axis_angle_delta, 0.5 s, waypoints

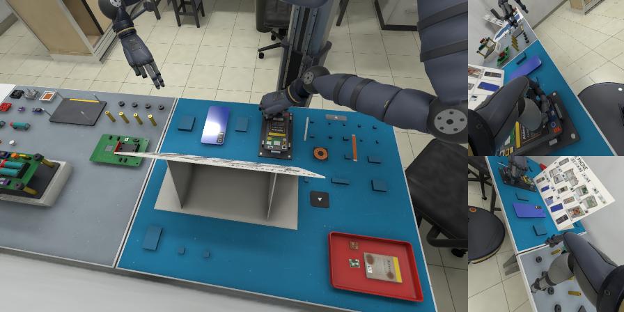R 353 -331 113, 0 1 -100, 29 96 1, 94, tips 15 -8 124, 24 101 126, 6 102 125, -10 40 66, -21 39 60. L 174 61 21, -6 -4 -100, -52 85 0, 0, tips 18 -40 104, 19 -52 105, 7 -44 66, -10 -40 59, -21 -39 53. Base. Camera 633 325 649, -34 -36 -87, -65 76 -5

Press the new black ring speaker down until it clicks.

right position: 0.0 -0.1 -0.1; gripper: 9.4; thumb: 0.0 -0.1 0.0; index: 0.0 0.1 0.0; middle: 0.0 -0.1 0.0; ring: 0.0 0.0 0.0; little: 0.0 0.0 0.0
left position: 0.0 0.0 0.1; rotation: 0.09 -0.59 0.80 0.1; gripper: 0.2; thumb: 0.0 0.4 0.3; index: -0.1 -0.9 0.5; middle: 0.0 0.0 0.7; ring: 0.0 0.0 0.6; little: 0.0 0.0 0.5
base: 0.0 0.0 0.0
